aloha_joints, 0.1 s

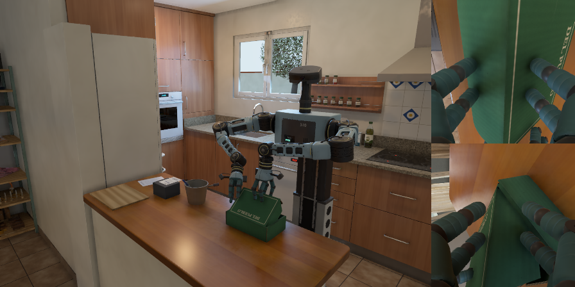R joints 72 56 -103 120 21 -36 -118, 505 -93 1050, 62 45 -64, -52 -37 -77, 35, tips 18 -25 132, 19 26 131, -19 27 131, -19 -28 131. L joints 86 24 -95 101 79 -83 -99, 452 35 1081, 10 1 -99, 99 6 11, 52, tips 19 34 131, 19 -34 131, -19 -35 131, -19 33 131. Torso joints 867. Base. Camera 1469 780 1627, -68 -70 -23, -72 69 -1
[1.506, 0.421, -1.664, 1.761, 1.382, -1.450, -1.726, 0.47, 0.019, 0.034, 0.131, 0.019, -0.034, 0.131, -0.019, -0.035, 0.131, -0.019, 0.033, 0.131, 1.264, 0.978, -1.793, 2.093, 0.366, -0.625, -2.053, 0.31, 0.018, -0.025, 0.132, 0.019, 0.026, 0.131, -0.019, 0.027, 0.131, -0.019, -0.028, 0.131, 0.867, 0.000, 0.000, 0.000]

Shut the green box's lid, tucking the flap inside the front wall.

[1.503, 0.439, -1.759, 1.930, 1.108, -1.398, -1.518, 0.34, 0.019, 0.028, 0.130, 0.019, -0.025, 0.130, -0.019, -0.026, 0.130, -0.019, 0.026, 0.130, 1.336, 0.991, -1.805, 2.119, 0.490, -0.681, -2.095, 0.16, 0.018, -0.016, 0.129, 0.019, 0.013, 0.128, -0.019, 0.014, 0.128, -0.019, -0.014, 0.128, 0.867, 0.000, 0.000, 0.000]
